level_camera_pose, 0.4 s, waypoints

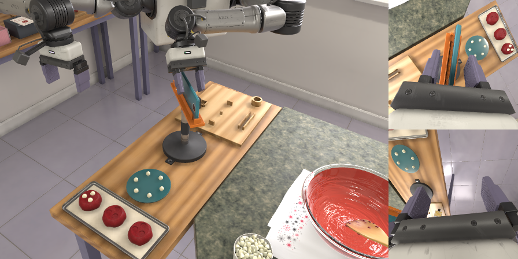R -307 466 749, 3 100 -9, -89 7 45, 94. L 10 479 756, 20 74 -64, -95 0 -30, 45. Camera 724, 3 63 77, 100 -4 0
R423616437503600491411507545094 L502620439520574436405500470045

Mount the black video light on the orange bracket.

L503608441520574436405500470050
